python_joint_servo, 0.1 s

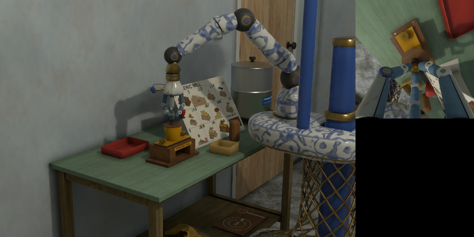R joints -45 37 1 85 -1 58 105, 428 376 194, 0 0 -100, 52 -86 0, 15, tips 0 -15 147, 15 9 147, -12 8 146. Torso joints 528. Base. Camera -855 2074 750, 57 -78 -26, -80 -60 0
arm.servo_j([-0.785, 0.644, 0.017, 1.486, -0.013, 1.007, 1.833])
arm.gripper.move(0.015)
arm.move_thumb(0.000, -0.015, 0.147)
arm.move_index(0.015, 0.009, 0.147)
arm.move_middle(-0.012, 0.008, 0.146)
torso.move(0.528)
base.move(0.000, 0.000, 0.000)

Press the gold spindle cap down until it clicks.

arm.servo_j([-0.785, 0.643, 0.018, 1.486, -0.013, 1.008, 1.833])
arm.gripper.move(0.017)
arm.move_index(0.016, 0.010, 0.147)
arm.move_middle(-0.014, 0.009, 0.146)
